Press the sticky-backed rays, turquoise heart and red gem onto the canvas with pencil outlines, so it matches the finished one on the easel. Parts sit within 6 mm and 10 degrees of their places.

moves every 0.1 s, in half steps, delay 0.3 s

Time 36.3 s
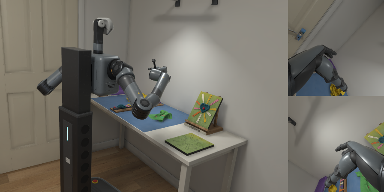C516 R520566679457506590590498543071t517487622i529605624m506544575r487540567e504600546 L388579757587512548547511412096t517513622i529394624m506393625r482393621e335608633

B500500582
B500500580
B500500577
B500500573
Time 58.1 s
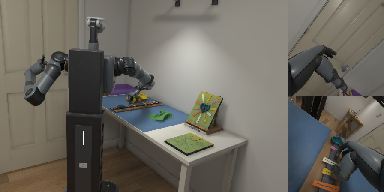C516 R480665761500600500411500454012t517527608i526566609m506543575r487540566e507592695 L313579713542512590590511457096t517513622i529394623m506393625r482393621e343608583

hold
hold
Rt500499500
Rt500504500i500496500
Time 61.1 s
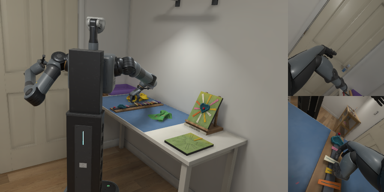C516 R486660759500600503406501465000t517533608i525556609m506544564r487542557e520591685 L312579713542512590590510457096t517513622i529394623m506393625r482393621e343608583

R582478455545554498500
R574482457545550498500
R569486460545546498500
R567490462543544499500e513466386
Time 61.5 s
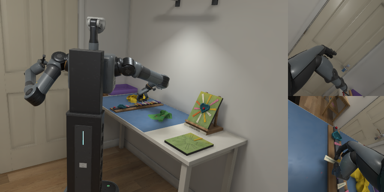C516 R506653751508596526400506506001t517533608i525556609m506545563r486543556e540584654 L313579713542512590590511457096t517513622i529394623m506393625r482393621e343608583

R569494460541546501500e498492390
R578494454536550504500e481524381
R589494447533556509500
R594494444526560515500
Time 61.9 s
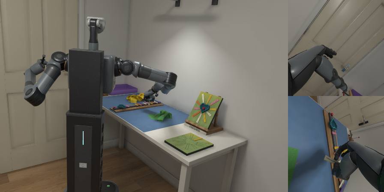C516 R521649743522584549409500541001t517533608i525556609m506545563r486543556e543577629 L313579713542512590590511457096t517513622i529394623m506393625r482393621e343608583

R594496442520560518500
R589498441519560520500
R588500435519560522500
R581500432521560522500
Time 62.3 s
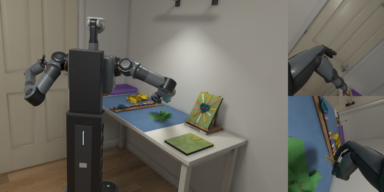C516 R541647732538576553434481573001t517533608i525556609m506545563r486543556e535586606 L313579713542512590590511457096t517513622i529394623m506393625r482393621e343608583

R576500429523560519500
R573502426522562517500
R569504425522562517500
R562504422524560517500
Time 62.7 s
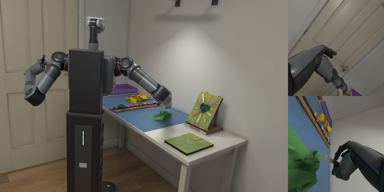C516 R560646717547575546476461589001t517533608i525556609m506545563r486543556e521597592 L313579713542512590590511457096t517513622i529394623m506393625r482393621e343608583

R557506417526560517500e396568495
R552508412526560515500e393566508
R545510410525560513500e399558517
R538512407524560515500e421538514
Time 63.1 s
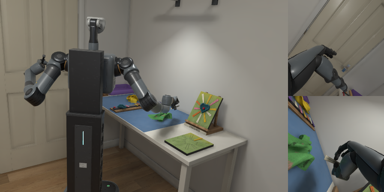C516 R575646700556575535522446581001t517533608i525556609m506545563r486543556e501610587 L313579713542512590590511457096t517513622i529394623m506393625r482393621e343608583

R536512404521558520500e441522509
R532512405516556527500
R526512406510556537500
R520512407506554544500
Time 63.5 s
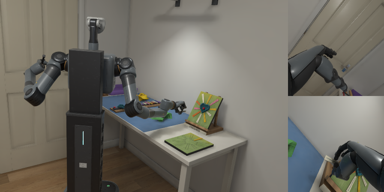C516 R585648678560577523559438552001t517533608i525556609m506545563r486543556e484618589 L313579713542512590590511457096t517513622i529394623m506393625r482393621e342608583

R515516404503554549500
R511518405503552549500e531476485
R506520406502552547500e530480489
R500524402501552543500
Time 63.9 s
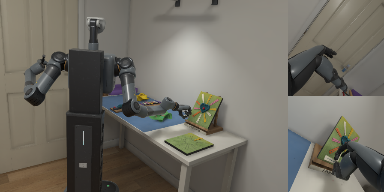C516 R590651657542590509589457516001t517533608i525556609m506545563r486543556e486614584 L313579713542512590590511457096t517513622i529394623m506393625r482393621e343608583

R496528398501550539500
R491530406500546529500
R490532418500540518500
R490532439500528510500e490504500
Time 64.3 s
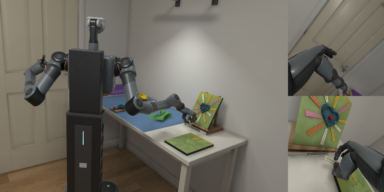C516 R589656635512599501597488479001t517533608i525556609m506545563r486543556e489612583 L313579713542512590590511457096t517513622i529394623m506393625r482393621e343608583

R492532457501520504500e490502500
R497526476500512500500
R498516492
R500508498
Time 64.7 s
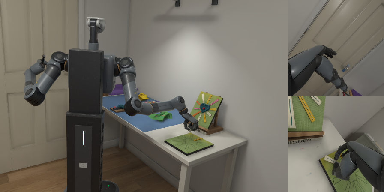C516 R586663619500600501589500455001t517533608i525556609m506545563r486543556e487613583 L313579713542512590590511457096t517513622i529394623m506393625r482393621e343608583

hold
hold
R508506492500502500500
R514514482
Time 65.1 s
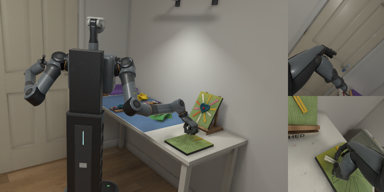C516 R586666616500600500587500451001t517533608i525556609m506545563r486543556e486613583 L313579713542512590590511457096t517513622i529394623m506393625r482393621e343608583

R511514487500502500500
R505512495
R500512500
R498510500t501505497i500496498
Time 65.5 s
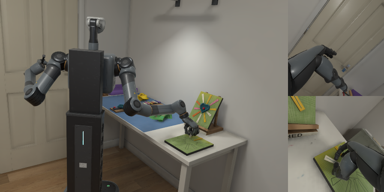C516 R588668614500600500587500450001t517533608i525556609m506545563r486543556e487613584 L313579713542512590590511457096t517513622i529394623m506393625r482393621e343608583

R498510500t500502500i500499500
Rt500499501i500501500
Rt500498501
Rt500497501i500502500
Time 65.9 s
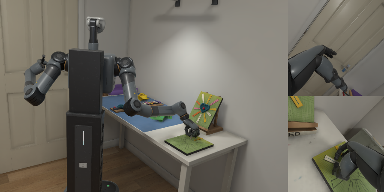C516 R588669614501600500587499450001t517533607i525556609m506545563r486543556e487614584 L312579713542512590590510457096t517513622i529394623m506393625r482393621e343607583

Rt500496501i500503501
Rt500494501i501507501m500500502r500499502
Rt500493501i501508501m500500506r500499505
Ri501508501r500499505
Rt500495502i501507502m500500506r500499505
R500506500t500498502i500503502m500499507r500499507
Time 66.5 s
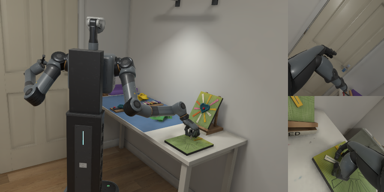C516 R588669614501600500587499450006t517530606i525560608m506544565r487542558e487614584 L312579713542512590590510457096t517513622i529394623m506393625r482393621e343608583

R500498500t500499501i500500501
R500490500t500502500i500496499m500500501r500500502
R500490500t500505498i499494497m500500497r500500497
Rt501506498i500494498r500500497
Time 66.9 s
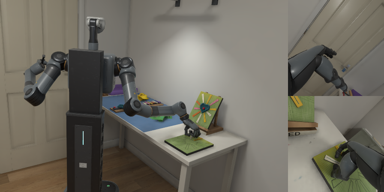C516 R588669614501600500587500450010t517528607i526564609m506543574r487541566e487614584 L312579713542512590590510457096t517513622i529394623m506393625r482393621e343608583

Rt500500501i500500502m500500502r500499502
R500498500t500501501i500498502
Ri500497502r500500503
Rt500504500i500495500
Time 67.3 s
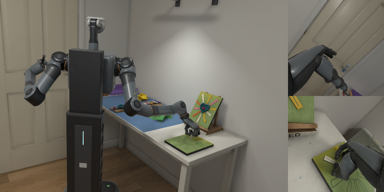C516 R588668614500600500587500450003t518532606i525559607m506544572r487540564e487613584 L313579713542512590590511457096t517513622i529394623m506393625r482393621e343608583

Rt500504500i500495500
Rt500504501i500495500
Rt500504500i500495500
Rt500504500
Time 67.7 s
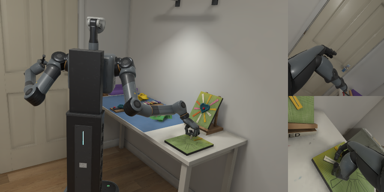C516 R588668614500600500587500450000t518534607i525555609m506544575r487540567e487613584 L313579713542512590590511457096t517513622i529394623m506393625r482393621e343608583

R498502502t500504500
R497506505t500504500
R497514505t500502500
R498522502t500502498i500497498m500500499r500500499
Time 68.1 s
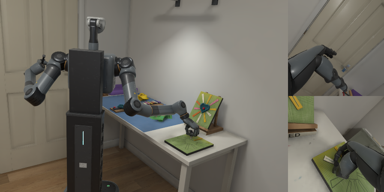C516 R588668614500600500587500450000t518538608i524551609m506544575r487540567e487613584 L313579713542512590590511457096t517513622i529394623m506393625r482393621e343608583

R498526500t501503498i500495497m500500497r500500497
Rt501505498i499494497
R498524500499500504500m500500497r500500497
Rm500500497r500500497
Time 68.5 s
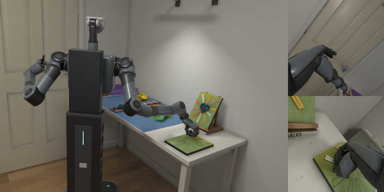C516 R588669615502600500587499450000t517539606i524550608m506544574r487540566e487614585 L312579713542512590590510457096t517513622i529394623m506393625r482393621e343607583

Rm500500497r500500497
R498514500m500500497r500500497
R498498500m500500497r500500497
R499484504t501503499i500497499m500500499r500500499
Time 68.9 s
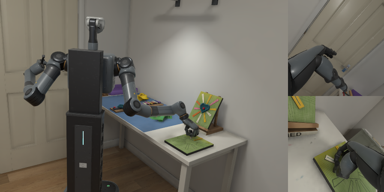C516 R588669615501600500587499450000t517540606i524549607m506544570r487540562e487614585 L312579713542512590590510457096t517513622i529394623m506393625r482393621e343608583

R501474512500498500500t501497500i501505500m500500502r500500502e506492492
R499468531499496496500t500490501i501514501m500500506r500500506e509494496
R498468556498492490500t500487503i501516501m500500506
R497470587499488478500t500489502m500500505r500500505
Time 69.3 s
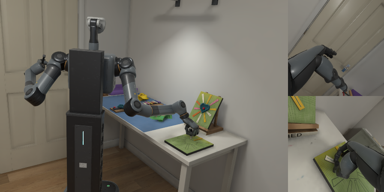C516 R588666616500600500587500451000t517539607i524550608m506544568r487540560e487614584 L313579713542512590590511457096t517513622i529394623m506393625r482393621e343608583

R494472608500484463500t500494500r500500502
R490474619503482450500t500498499e489514515
R485478622507482441500e492510510
R482484621512480442500e493514516
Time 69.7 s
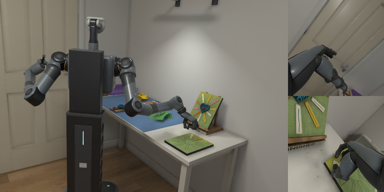C516 R588659632516599500589485458012t517527609i526566609m506544575r487540567e487617587 L313579713542512590590511457096t517513622i529394623m506393625r482393621e342608583

R480488621515478447500e499520525
R479490626517476457500e509522533
R478490630515476476500e520522543
R476490630512476489500e526522550
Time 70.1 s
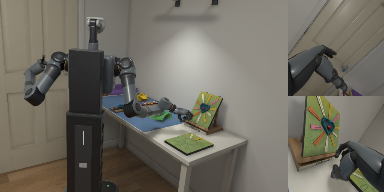C516 R586654659554583511581452467012t517526608i526566609m506544575r487540567e486620591 L313579713542512590590511457096t517513622i529394623m506393625r482393621e343608582

R472490629510476498500e528522553
R467490626508476500500e526520553
R463490627507476503500e523518558
R458492624507476503500e520516561
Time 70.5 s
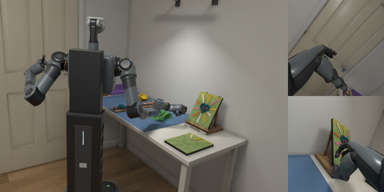C516 R581652687560575528580445476012t517526608i526566609m506544575r487540567e491625601 L313579713542512590590511457096t517513622i529394623m506393625r482393621e343608583

R454496623506476501500e518516560
R447498621504476501500e514514560
R441498618505476503500e508512562
R434498615505476503500e504510563
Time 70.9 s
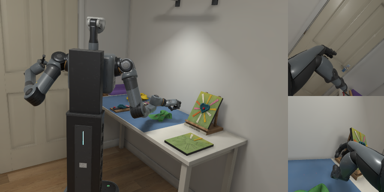C516 R572651715553574541584446488012t517526608i526566609m506544575r487540567e496628615 L313579713542512590590511457096t517513622i529394623m506393625r482393621e343608583

R431502610503476503500e502508563
R426502607492478512500e497506570
R425502605478478521500e495504585
R426502599463480529500e494498602
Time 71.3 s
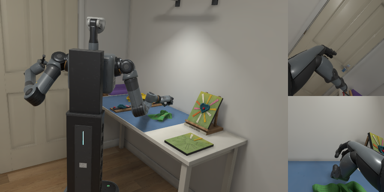C516 R558651741543574552586448501012t517526608i526566609m506544575r487540567e497631629 L313579713542512590590511457096t517513622i529394623m506393625r482393621e343608583

R427506592452482531500e494488618
R420508590447482530500e489474632
R417510586445484527500
R419514576453486521500
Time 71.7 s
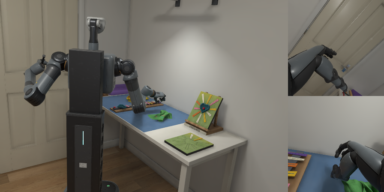C516 R541653762520591537592469525012t517526608i526566609m506544575r487540567e495630650 L313579713542512590590511457096t517513622i529394623m506393625r482393621e342608583

R425516566466486514500
R438520551477488509500
R451522536489492505500
R468520522496496501500
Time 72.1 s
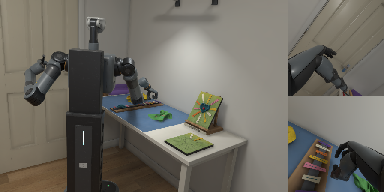C516 R522657778502600505591496542012t517526608i526566609m506544575r487540567e490622676 L313579713542512590590511457096t517513622i529394623m506393625r482393621e343608582

R486516509500498500500
R497508503
hold
R500500500
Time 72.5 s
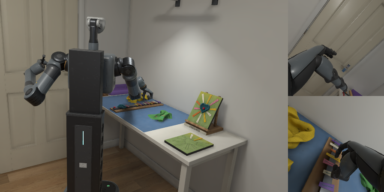C516 R515661783500600499589500546012t517526608i526566609m506544575r487540567e486618682 L313579713542512590590511457096t517513622i529394623m506393625r482393621e343608582

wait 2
R505516495
R510532492500502500500
R509530494
R504518499
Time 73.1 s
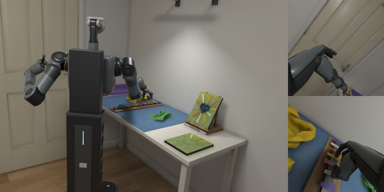C516 R515662783500600500589500546012t517526608i526566609m506544575r487540567e486618682 L313579713542512590590511457096t517513622i529394623m506393625r482393621e343608583

R502514500
R500512498
R500508498
hold
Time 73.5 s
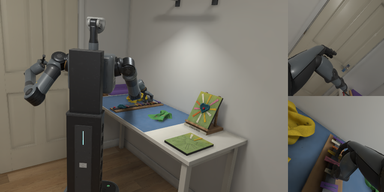C516 R516667782500600500589500545012t517526608i526566609m506544575r487540567e487619681 L313579713542512590590511457096t517513622i529394623m506393625r482393621e343608583

R500508500
Rt500505500i499495500
hold
hold
Ri499495500
